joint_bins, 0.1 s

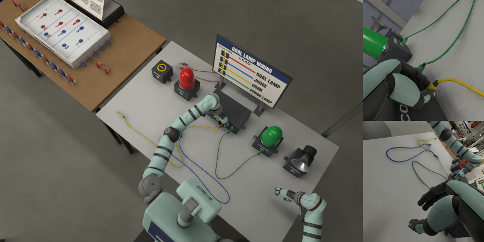R joints 104 94 -70 95 -71 96 86, 517 -298 142, 5 1 -100, 0 100 1, 28, tips 13 19 104, 18 60 105, 4 60 106. L joints 93 44 -38 48 134 -110 -32, 687 178 51, 5 -1 -100, 0 100 -1, 7, tips 18 -32 103, 19 -51 105, 6 -52 105. Torso joints 99. Base. Camera 67 -72 1526, 30 28 -91, 64 -77 -3

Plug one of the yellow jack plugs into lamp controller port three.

128 129 128 129 128 128 128 90 128 128 128 128 128 128 128 128 128 125 131 128 138 129 130 133 0 128 128 128 128 128 128 128 128 128 128 128 128 128
